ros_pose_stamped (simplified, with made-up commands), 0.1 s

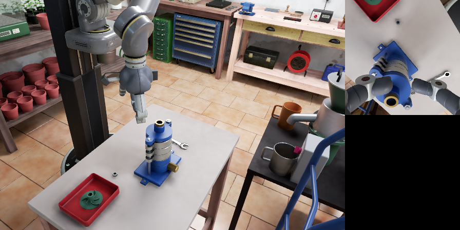R 526 -388 242, 0 1 -100, -68 73 1, 27, tips 0 -27 158, 30 125 157, 0 24 160, -30 125 157. Camera 889 -948 713, -32 75 -58, 90 42 5
pose: {position: {x: 0.5260, y: -0.3881, z: 0.2422}, orientation: {x: -0.367, y: 0.930, z: 0.003, w: 0.001}}
gripper: {position: 0.0272}
thumb: {thumb_x: 0.0000, thumb_y: -0.0266, thumb_z: 0.1579}
index: {index_x: 0.0303, index_y: 0.1251, index_z: 0.1566}
middle: {middle_x: 0.0000, middle_y: 0.0239, middle_z: 0.1600}
ring: {ring_x: -0.0303, ring_y: 0.1249, ring_z: 0.1568}

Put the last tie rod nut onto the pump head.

pose: {position: {x: 0.5082, y: -0.4127, z: 0.2028}, orientation: {x: -0.435, y: 0.900, z: -0.001, w: 0.001}}
gripper: {position: 0.0273}
thumb: {thumb_x: 0.0000, thumb_y: -0.0261, thumb_z: 0.1579}
index: {index_x: 0.0303, index_y: 0.1251, index_z: 0.1563}
middle: {middle_x: 0.0000, middle_y: 0.0237, middle_z: 0.1599}
ring: {ring_x: -0.0303, ring_y: 0.1253, ring_z: 0.1565}
